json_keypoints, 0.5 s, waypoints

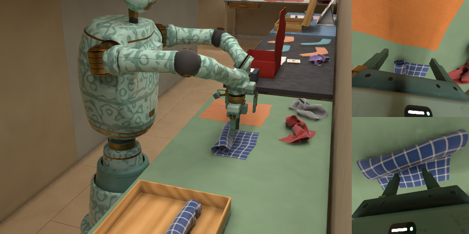R 520 -2 858, 1 0 -100, 0 100 0, 59. L 503 189 882, 0 0 -100, 100 -3 0, 110. Base. Camera 805 -1463 1512, -32 87 -38, 94 34 0
{"right": {"points": [519.0, -2.4, 978.1, 519.5, -41.8, 858.0, 519.8, 37.4, 858.2]}, "left": {"points": [503.7, 188.6, 1002.0, 568.3, 186.9, 881.8, 438.3, 190.5, 882.3]}, "base": [0.0, 0.0, 0.000]}

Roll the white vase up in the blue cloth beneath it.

{"right": {"points": [477.9, 1.7, 991.4, 478.3, -37.8, 871.4, 478.6, 41.4, 871.4]}, "left": {"points": [503.5, 188.7, 1002.1, 568.1, 186.9, 881.9, 438.1, 190.5, 882.3]}, "base": [0.0, -0.2, 0.000]}
